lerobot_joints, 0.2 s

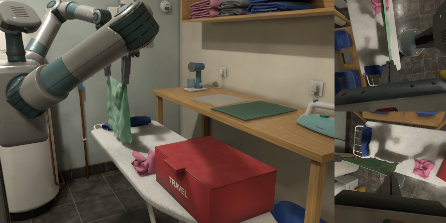R joints 130 44 -95 121 -50 80 72, 430 -125 1185, 0 27 -96, 8 -96 -27, 2. L joints 148 35 -119 119 -42 72 -24, 432 123 1186, 0 -14 -99, -100 0 0, 2. Torso joints 663. Base. Camera 38 -1261 1369, 44 86 -25, 89 -46 -2
{"right_j1.pos": 129.8, "right_j2.pos": 44.1, "right_j3.pos": -95.0, "right_j4.pos": 120.8, "right_j5.pos": -50.5, "right_j6.pos": 79.8, "right_j7.pos": 72.1, "right_grip.pos": 1, "left_j1.pos": 148.4, "left_j2.pos": 34.5, "left_j3.pos": -118.9, "left_j4.pos": 118.8, "left_j5.pos": -41.5, "left_j6.pos": 71.8, "left_j7.pos": -23.9, "left_grip.pos": 1, "t1.pos": 663.2, "forward.pos": 0.0, "left.pos": 0.0, "turn_left.pos": 0.0}

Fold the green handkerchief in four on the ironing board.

{"right_j1.pos": 128.0, "right_j2.pos": 44.6, "right_j3.pos": -96.2, "right_j4.pos": 124.0, "right_j5.pos": -52.9, "right_j6.pos": 77.5, "right_j7.pos": 73.6, "right_grip.pos": 0, "left_j1.pos": 146.7, "left_j2.pos": 35.0, "left_j3.pos": -119.5, "left_j4.pos": 122.5, "left_j5.pos": -44.4, "left_j6.pos": 68.4, "left_j7.pos": -21.4, "left_grip.pos": 0, "t1.pos": 663.6, "forward.pos": 0.0, "left.pos": -0.1, "turn_left.pos": 0.0}
